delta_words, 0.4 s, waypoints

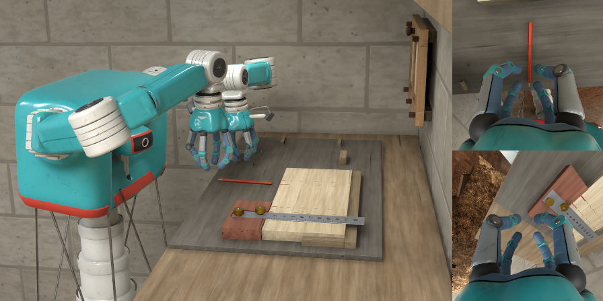R -47 466 1469, 1 100 0, 95 -1 -32, 33, tips 0 -23 123, 23 0 123, 0 23 123, -23 0 123. L 27 556 1807, 10 100 -3, 48 -7 -87, 32, tips 0 22 123, 22 0 123, 0 -23 123, -23 0 123. Base. Camera 645, -1 29 96, 100 3 0

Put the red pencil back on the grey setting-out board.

R up 1 tipaway 0 close 1t500500500i500500500m500500500r500500500 L right 16 up 79 away 42 tipaway 0 close 1t500500500i500500500m500500500r501500500
